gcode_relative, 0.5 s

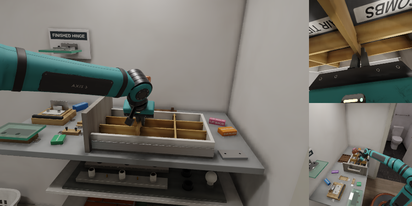R 587 -334 62, 56 3 -83, -5 100 0, 5. Base. Camera -139 -471 398, 94 11 -32, 13 -99 3

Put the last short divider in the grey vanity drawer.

G91 G1 X-0.2 Y-0.1 Z-12.5 A0.0 B0.0 C0.0 S0.2
